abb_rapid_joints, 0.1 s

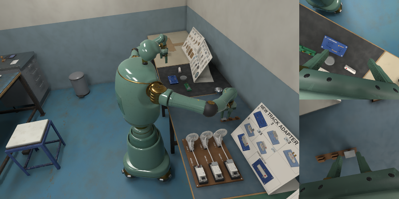R joints 93 50 -95 82 -122 93 109, 562 -339 53, 0 0 -100, -97 25 0, 40. L joints 56 74 -24 110 149 -150 90, 422 439 214, 0 0 -100, 0 100 0, 110. Torso joints 260. Base. Camera -226 -1116 1055, 22 75 -62, 93 -35 -10
T_ROB_R: MoveAbsJ [92.8,50.3,-95.0,81.7,-121.7,93.2,108.9], vmax, fine, tool0;
T_ROB_R: g_MoveTo 39.6;
T_ROB_L: MoveAbsJ [55.5,74.3,-24.2,110.0,148.6,-150.2,90.2], vmax, fine, tool0;
T_ROB_L: g_MoveTo 110.0;
Set_torso [259.6];
Set_base [0.0,0.0,0.0];

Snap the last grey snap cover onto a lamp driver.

T_ROB_R: MoveAbsJ [91.9,50.2,-94.9,81.5,-122.0,92.2,109.4], vmax, fine, tool0;
T_ROB_L: MoveAbsJ [55.5,74.3,-24.1,110.0,148.6,-150.2,90.2], vmax, fine, tool0;
Set_base [0.1,0.2,0.0];
